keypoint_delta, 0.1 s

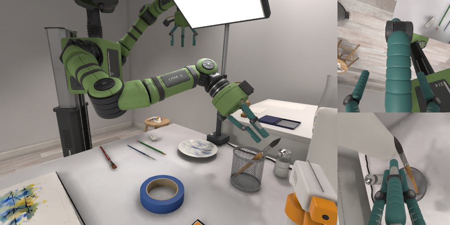R 233 178 424, 55 64 -53, -70 1 -71, 14. L 68 -68 916, 0 100 0, -4 0 -100, 102. Camera 336, 0 27 96, 100 0 0

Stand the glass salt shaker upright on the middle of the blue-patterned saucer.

R504474520527511554474525495 L500500501
